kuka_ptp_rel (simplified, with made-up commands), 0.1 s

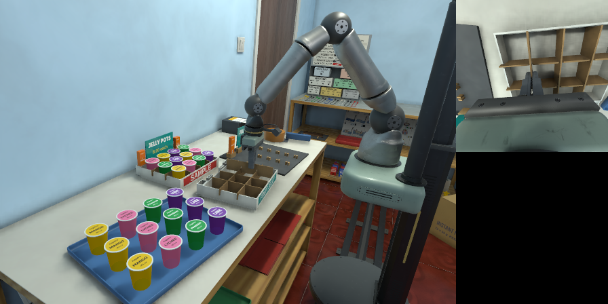R joints -28 33 6 109 -6 38 32, 449 265 831, -1 -1 -100, -9 100 -1, 2. Torso joints 468. Base. Camera 57 1209 1262, 44 -83 -35, -88 -48 4

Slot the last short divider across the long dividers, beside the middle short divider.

PTP_REL {A1 -0.01, A2 0.32, A3 -0.05, A4 0.14, A5 -0.06, A6 -0.45, A7 0.02}
GRIP(0.0)
